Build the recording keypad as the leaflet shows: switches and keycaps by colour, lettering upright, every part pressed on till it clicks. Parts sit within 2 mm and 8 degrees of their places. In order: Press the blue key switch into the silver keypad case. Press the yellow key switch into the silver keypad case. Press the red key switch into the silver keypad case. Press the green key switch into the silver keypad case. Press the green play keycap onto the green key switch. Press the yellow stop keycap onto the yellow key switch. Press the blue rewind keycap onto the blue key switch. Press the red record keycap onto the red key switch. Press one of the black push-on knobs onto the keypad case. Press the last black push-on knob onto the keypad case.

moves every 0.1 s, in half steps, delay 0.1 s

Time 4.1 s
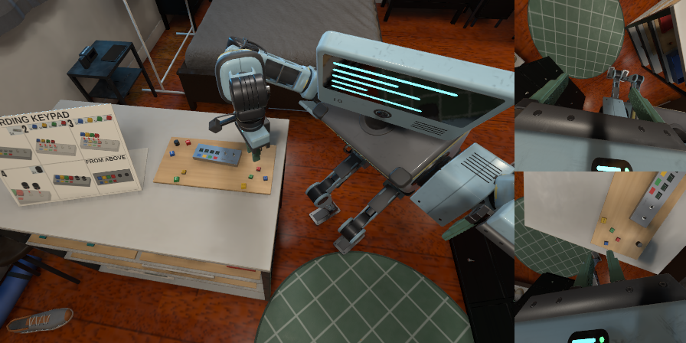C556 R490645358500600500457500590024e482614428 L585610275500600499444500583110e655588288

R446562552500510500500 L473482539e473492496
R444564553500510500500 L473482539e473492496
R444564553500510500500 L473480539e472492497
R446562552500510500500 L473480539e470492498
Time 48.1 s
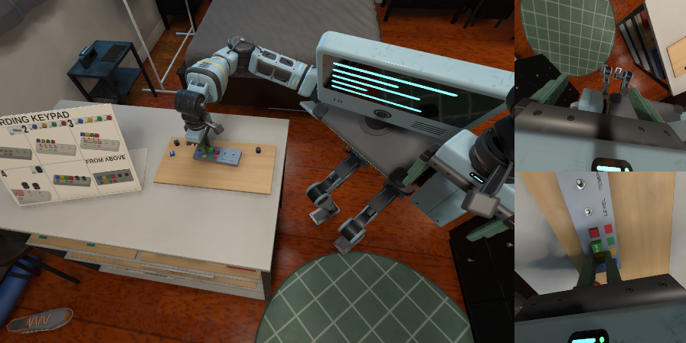C556 R446682392500600500476500403017e479633462 L572601296500600500444500583110e639583288

R500518500
R500526500e500500500
R500526500
hold
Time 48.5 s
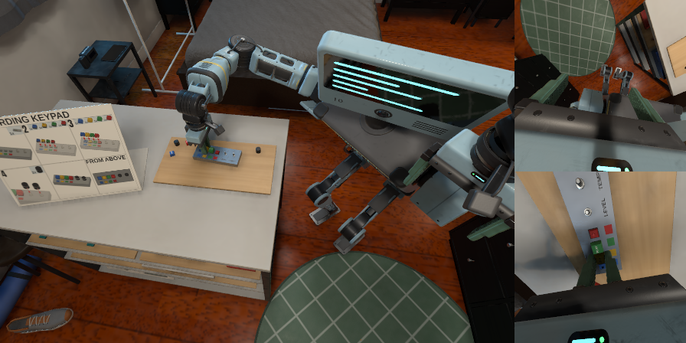C556 R446682392499600499475499403017e480633462 L572600296500600500444500583110e639583287

hold
R500514500
R500504500502500499510
R500500500502500499507
hold
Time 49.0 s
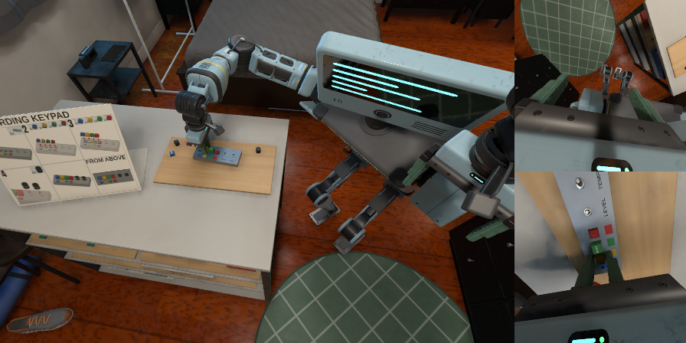C556 R446682392499600500475500403027e480632462 L571601296500600500444500583110e639583287

hold
hold
hold
R500478500
R497458499
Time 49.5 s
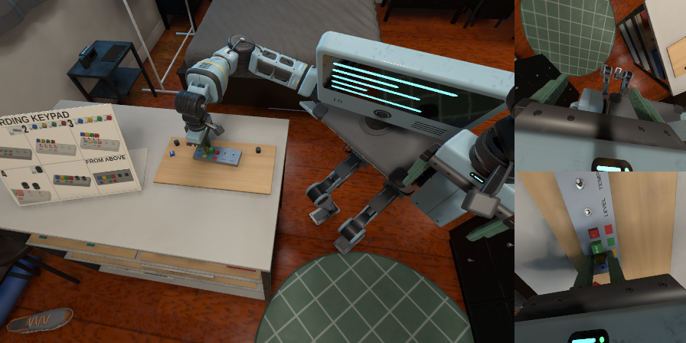C556 R446682392500600500475500403024e480632462 L572601296500600500444500583110e639583288

R487464502500506500500
R472486501500514500500
R446498502500526500500
R423502503500538500500
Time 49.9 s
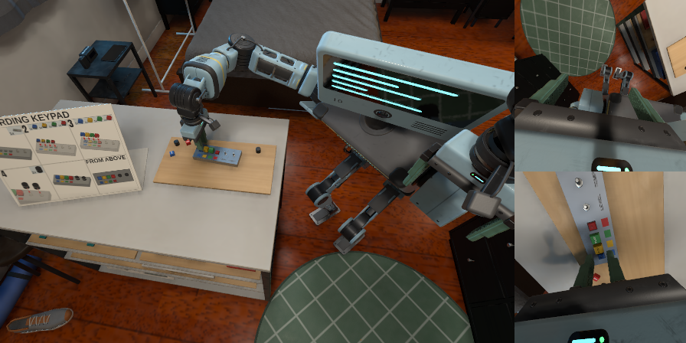C556 R443676393500600500471500404024e480630460 L572601296500600500444500583110e639583288

R411502503500544500500
R410500504500544500500
R411500503500544500500
R416504503501542502500
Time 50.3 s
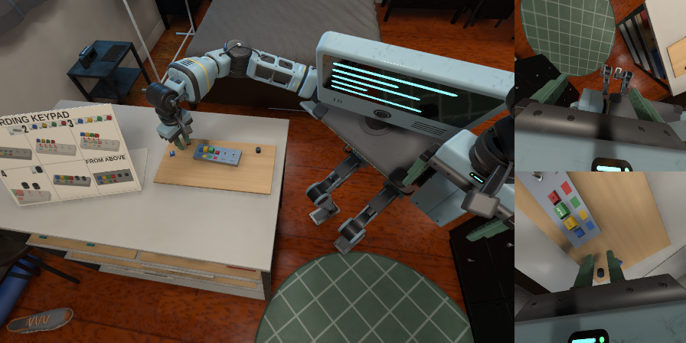C556 R425676393501600500443500417024e477631450 L572601296500600500444500583110e639583288

R436518501501532502500
R459530503499520503500
R479532502499510503500
R493522500
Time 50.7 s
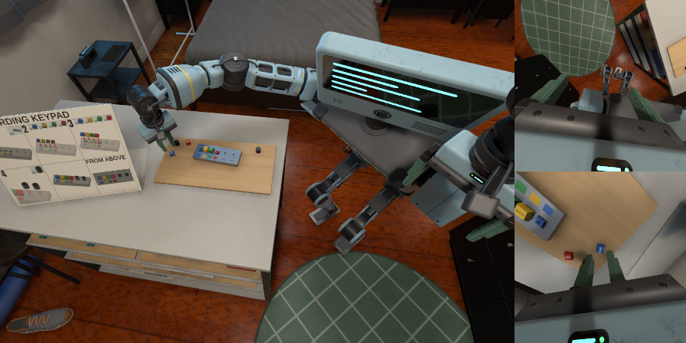C556 R412678394501600500426501432024e475633437 L572601296500600500444500583110e639583288

R500512500
hold
hold
hold
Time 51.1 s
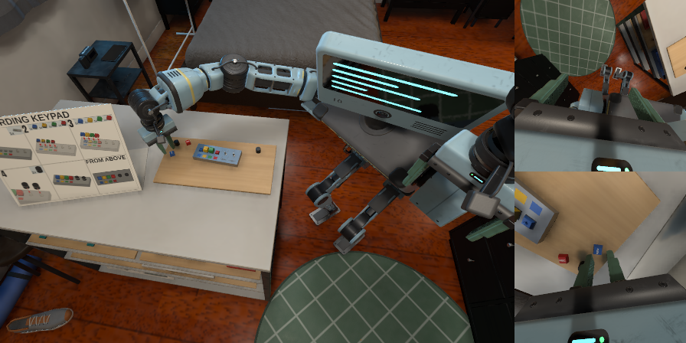C556 R411683394500600500425500434024e474635437 L572601296500600500444500583110e639583288

R499476498
R500456500500498500500
R507464500500488500500
R514488503500474500500
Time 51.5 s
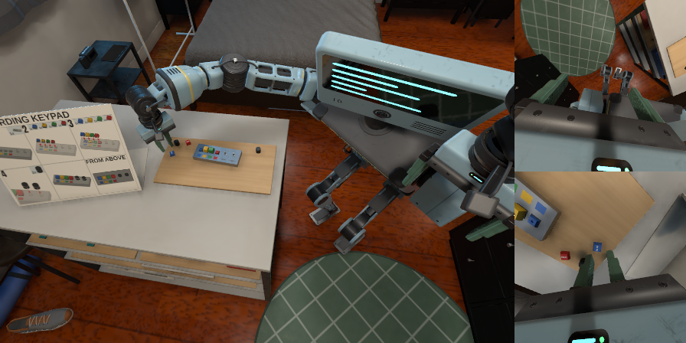C556 R411678394500600500425500434024e475633436 L571601296500600500444500583110e639583288

R518498502500452500500
R521500503500434500500e501494528
R520500501502424499500e504494521
R517500501500420500500e503496519
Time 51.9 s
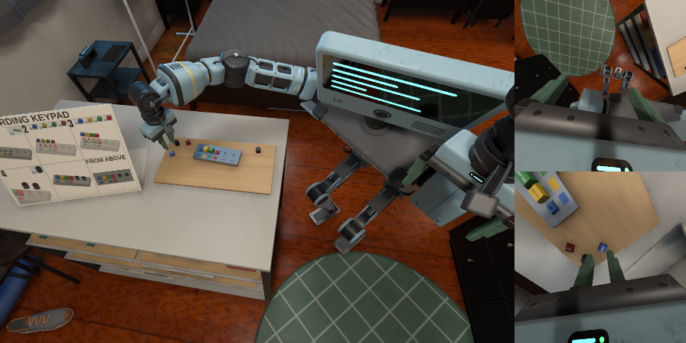C556 R414676394500600500451500413024e475632441 L571601296500600500444500583110e639583288

R513502501500420500500
R511500502500420500500
R509500499500418500500
R504500499500418500500
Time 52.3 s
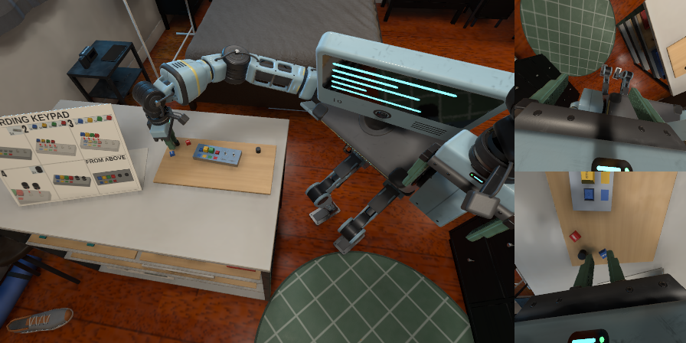C556 R417676394500600500509500400024e476632444 L572601296500600500444500583110e639583288

R503500501502420499500
R500500500502420499500
R496500498500418500500
R492502498500420500500
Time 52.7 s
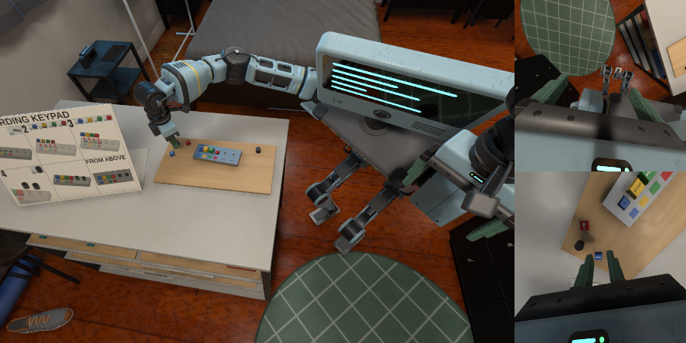C556 R418676394500600500564500424024e475633445 L572601296500600500444500583110e639583288

R489500498500420500500
R486500497500420500500
R483500497500420500500e497498478
R482504495500426500500e498498475
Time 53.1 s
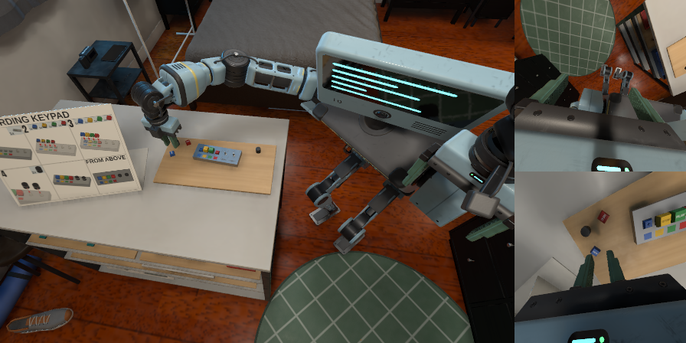C556 R416676394500600500596500474024e475634442 L572601296500600500444500583110e639583288

R483516497500444500500
R484532498500462500500
R490530499500482500500
R497524499
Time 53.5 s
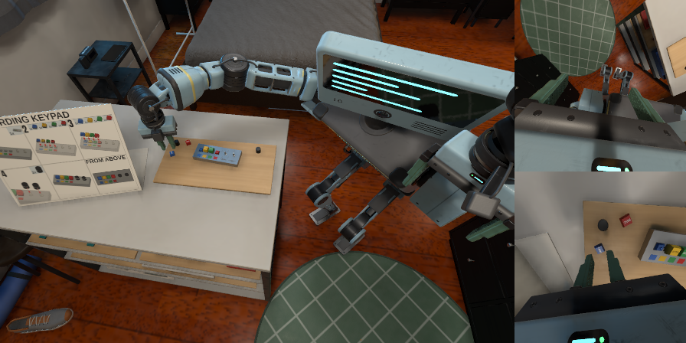C556 R413679393500600500599500514024e474635438 L572601296500600500444500583110e639583287

R500510500500500500500
R500502500
R500500500
hold
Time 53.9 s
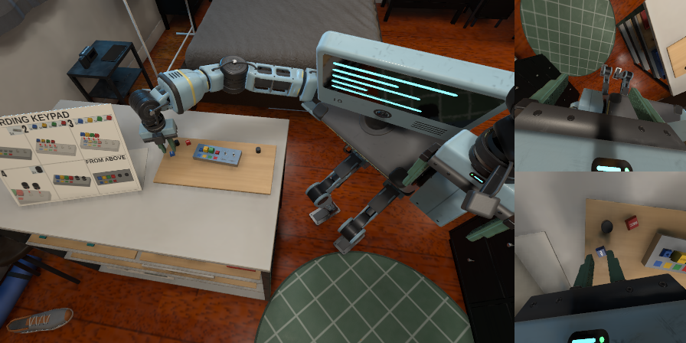C556 R412683393500600500598500519024e474637438 L572601296500600500444500583110e639583287

R500500500500498500500
R500502500500492500500
R503504501500486500500
R503506501500482500500
R503506501500484500500
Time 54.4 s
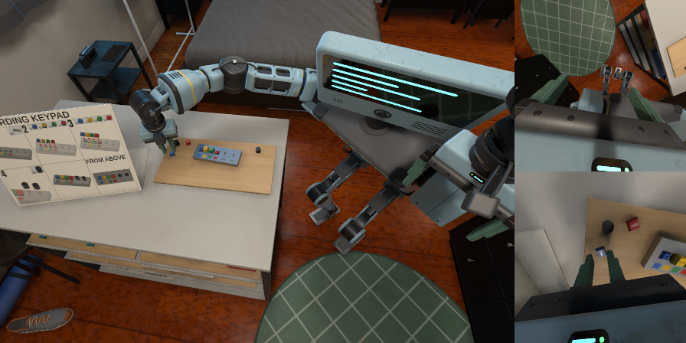C556 R412683393500600500597500524024e474637438 L572601296500600500444500583110e639583287

R503514501500490500500
R500520500
R500520500
R500514500
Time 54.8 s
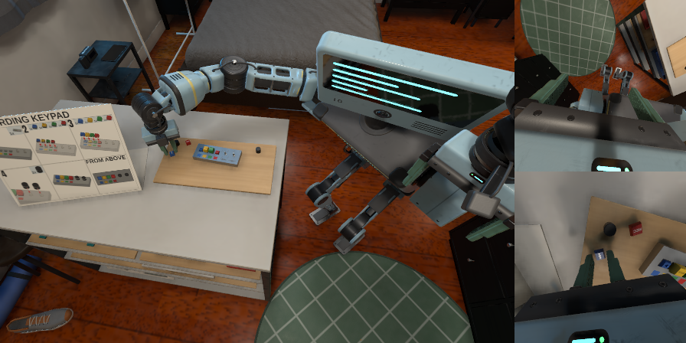C556 R412686393500600500595500532024e474638440 L572601296500600500444500583110e639583287

R500508500
R500504500
hold
hold
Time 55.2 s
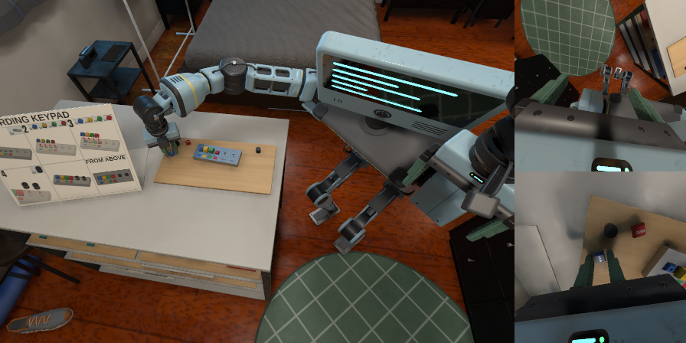C556 R412688393500600500595500532024e474639440 L572601296500600500444500583110e639583287

R500500500500500500476
hold
hold
hold
hold
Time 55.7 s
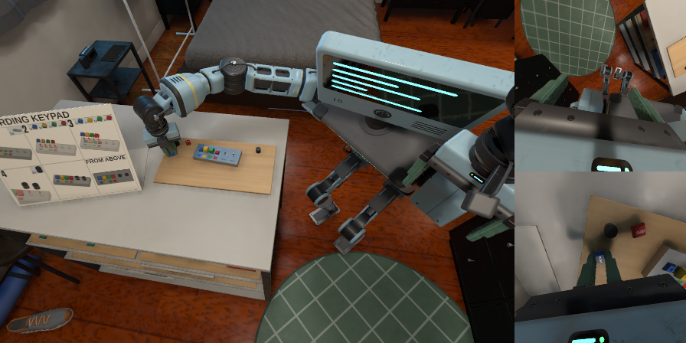C556 R412688393500600500595500532017e474639440 L572601296500600500444500583110e639583287

hold
R500478500
R502454499500498500500
R512442500500488500500
R524448501500476500500
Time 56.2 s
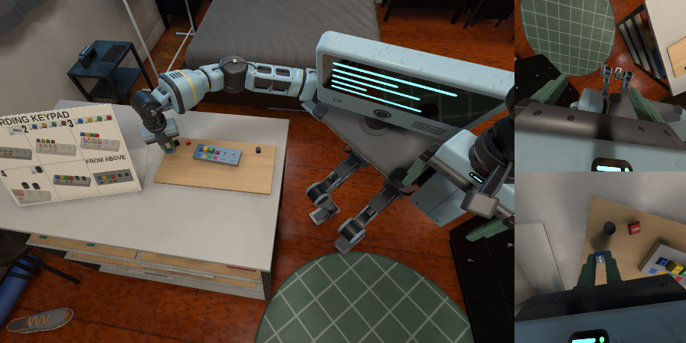C556 R413682393500600500594500534017e474637439 L572601296500600500444500583110e639583287

R543468503500456500500
R560490501500440500500
R570500502502430499500e508498557
R572500501501426497500e510500551
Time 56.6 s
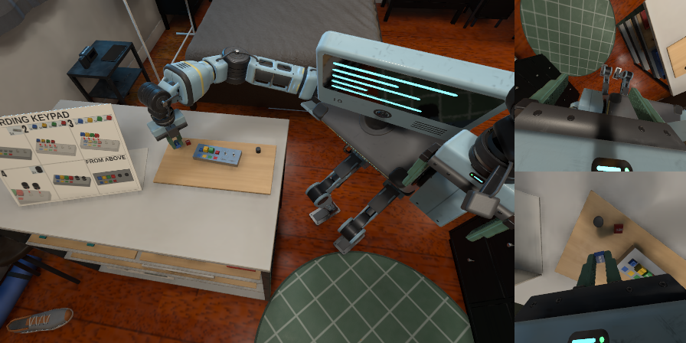C556 R423676393499600500576501565017e475634447 L572601296500600500444500583110e639583287

R572500501501428497500e512500547
R569502500499432498500
R553508501499448498500
R533510500499466498500
